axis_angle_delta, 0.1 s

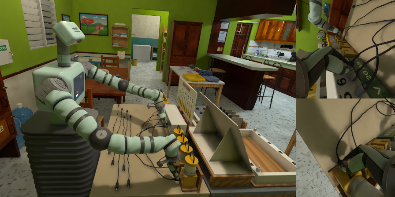R 615 -368 44, 42 -42 -80, -9 86 -50, 2, tips 14 29 104, 14 49 106, 6 38 53. L 616 -19 120, 42 0 -91, 0 100 0, 2, tips 14 -28 105, 13 -49 106, 6 -37 53. Base. Camera 391 -948 676, 10 92 -37, 99 -8 6

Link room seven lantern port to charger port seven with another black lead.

right position: 0.5 -0.1 -0.1; gripper: 0.0; thumb: 0.1 2.2 -0.9; index: 0.3 -2.3 -1.1; middle: 0.0 0.0 0.1
left position: 0.5 0.2 -0.1; rotation: 0.41 -0.46 0.79 0.2; gripper: 0.0; thumb: 0.1 -2.3 -1.0; index: 0.4 2.5 -1.2; middle: 0.0 0.0 0.0
base: 0.0 0.0 0.0
